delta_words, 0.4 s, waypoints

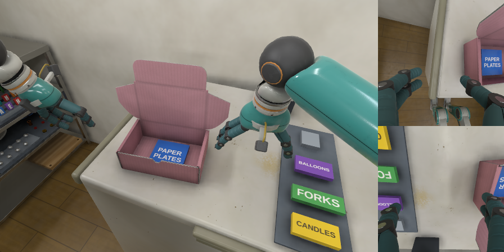R 147 371 333, 4 98 19, -97 -1 25, 126, tips 0 -79 144, 12 77 145, -12 77 145. L -294 370 421, 31 92 23, 93 -23 -30, 66, tips 0 42 146, 12 -41 147, -12 -41 146. Base. Camera 1269, 0 68 74, 100 0 0

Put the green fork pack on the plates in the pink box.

R right 136 down 3 near 79 tipnear 1 cw 6t500501500i500500500m500500500 L right 0 open 1t500500500i500500500m500500500 B500500500
